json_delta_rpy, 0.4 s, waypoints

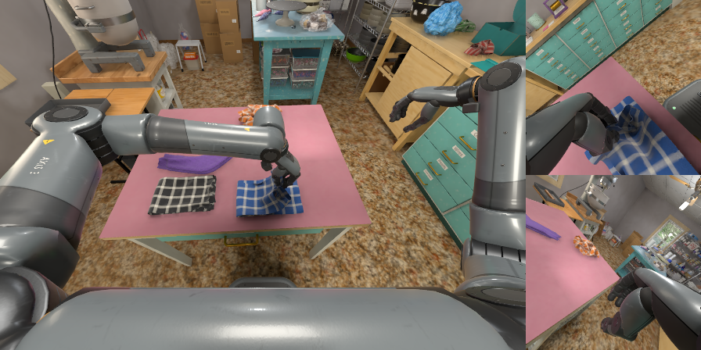R 561 -422 356, 11 5 -99, 90 42 11, 30, tips 17 23 124, 26 70 125, 6 70 125, -15 70 121. L 436 -53 209, -4 31 -95, -3 95 32, 0, tips 16 -46 120, 24 -57 125, 6 -56 123, -13 -51 121. Base. Head 0 54. Camera 123 0 694, 58 0 -81, 0 -100 0

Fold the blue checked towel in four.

{"right": {"position": {"x": -0.1, "y": 0.1, "z": 0.1}, "thumb": {"thumb_x": 0.1, "thumb_y": -0.1, "thumb_z": 0.0}, "index": {"index_x": -0.2, "index_y": 0.1, "index_z": 0.0}, "middle": {"middle_x": 0.0, "middle_y": -0.4, "middle_z": 0.0}, "ring": {"ring_x": 0.2, "ring_y": -0.4, "ring_z": 0.0}}, "left": {"position": {"x": 0.8, "y": -39.2, "z": -30.1}, "rotation": {"roll": 3.9, "pitch": -1.1, "yaw": 0.0}, "thumb": {"thumb_x": 5.1, "thumb_y": -23.6, "thumb_z": -12.8}, "index": {"index_x": -1.9, "index_y": 18.9, "index_z": -8.5}, "middle": {"middle_x": 0.0, "middle_y": 7.5, "middle_z": -3.2}, "ring": {"ring_x": -0.1, "ring_y": 0.1, "ring_z": 0.0}}, "base": {"forward": -0.1, "left": 0.0, "turn_left": 0.0}, "head": {"pan": 0.0, "tilt": -0.1}}
